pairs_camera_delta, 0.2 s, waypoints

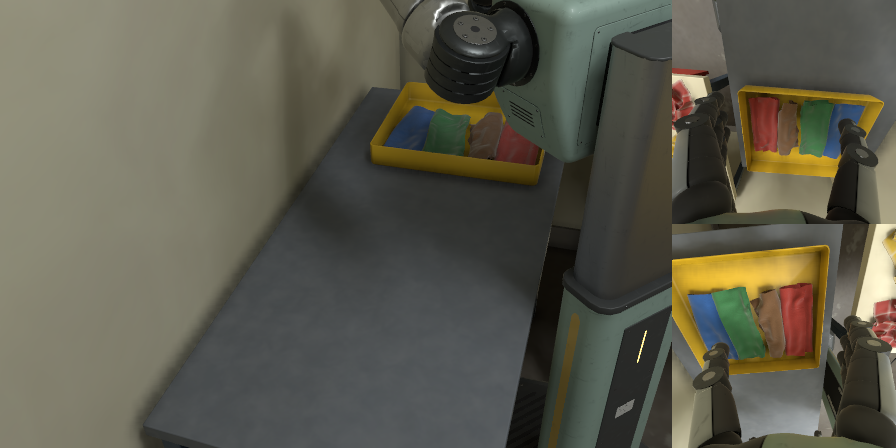R 434 -451 1741, 10 79 61, 93 14 -33, 126, tips 0 -76 145, 23 74 147, 0 74 147, -23 74 147. L 325 -293 1557, 10 80 60, -93 -14 34, 126, tips 0 75 145, 23 -74 147, 0 -74 147, -23 -74 147. Base. Camera 998, -7 -79 -61

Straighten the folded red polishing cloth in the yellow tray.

done
